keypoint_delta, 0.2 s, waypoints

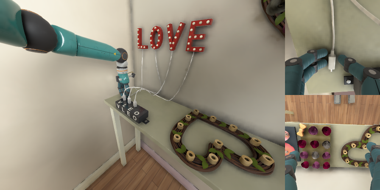R 329 68 14, 0 100 0, -78 0 63, 126, tips 0 -75 146, 12 74 147, -12 74 147. L -110 294 526, 1 100 0, 62 -1 -78, 20, tips 0 19 145, 12 -18 146, -12 -18 146. Base. Head 39 29. Camera 310, 0 48 87, 100 0 0

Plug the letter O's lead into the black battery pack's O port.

R500500500 L500502500503499496497499503t500499500i500500500m500501500 B500500500
